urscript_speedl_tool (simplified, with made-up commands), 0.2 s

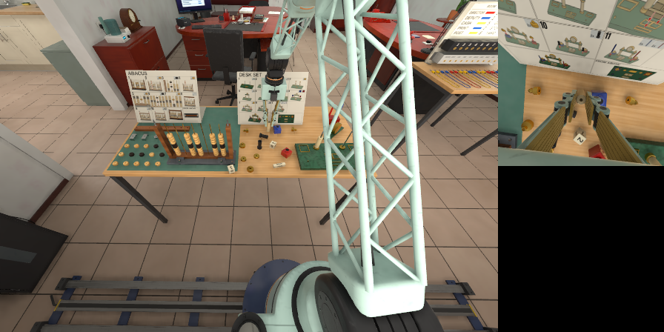R 121 618 823, 0 100 0, 100 0 1, 23. Base. Camera 1447, 0 79 62, 100 0 0

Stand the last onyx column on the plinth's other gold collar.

speedl(in_tool([-0.005, 0.010, -0.105, 0.00, 0.00, 0.00]), a=5)
rq_move(237)
set_base([0.000, 0.000, 0.00])
